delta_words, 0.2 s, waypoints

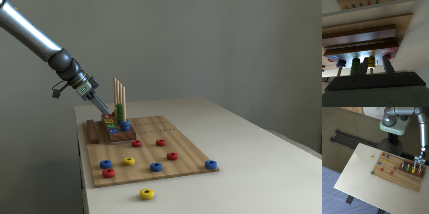R -200 295 1171, 59 80 13, -21 0 98, 42. Base. Camera 371, 0 24 97, 100 2 0

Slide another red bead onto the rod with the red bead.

R right 10 up 10 near 100 cw 4 B500500500
